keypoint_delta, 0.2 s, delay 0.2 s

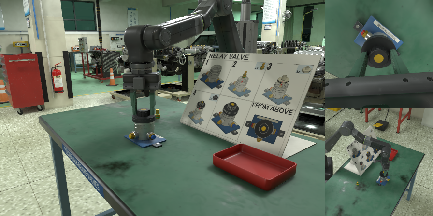R -65 213 772, 0 100 0, 98 0 -18, 46. Camera 1111, -1 26 97, 100 3 0

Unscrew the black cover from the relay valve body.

R499500500535500547467500454
